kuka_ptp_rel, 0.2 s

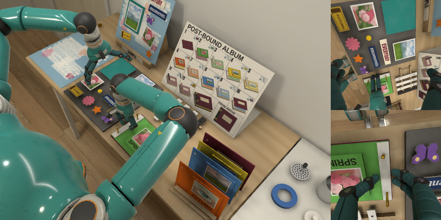R joints 123 29 -91 94 98 -74 6, 440 71 26, 0 1 -100, 12 99 1, 26, tips 0 -23 145, 12 20 147, -12 21 147. L joints 124 83 -83 112 -76 80 37, 505 224 170, 16 -11 -98, 93 -31 19, 126, tips 0 94 133, 12 -93 134, -12 -93 134. Torso joints 388. Base. Camera 46 -483 963, 46 41 -79, 67 -74 1

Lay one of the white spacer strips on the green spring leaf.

R: PTP_REL {A1 1.18, A2 1.12, A3 1.33, A4 0.61, A5 1.39, A6 -1.64, A7 -0.80}
R: GRIP(28.8)
R: SET_index({index_x 0.0, index_y 2.9, index_z 0.1})
R: SET_middle({middle_x 0.0, middle_y 1.9, middle_z 0.2})
